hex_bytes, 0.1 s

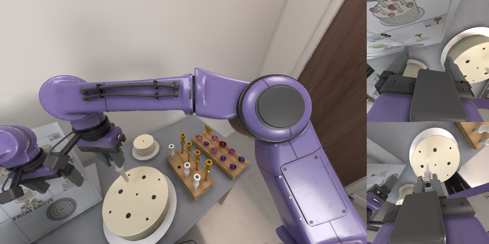R -205 324 210, 1 100 0, 100 -1 -6, 24. L -405 420 184, 0 100 0, 98 0 21, 94. Base. Camera 592, 0 63 77, 100 0 0

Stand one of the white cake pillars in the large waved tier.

7DC7CC835800800800FF2800800800800800800000800800800
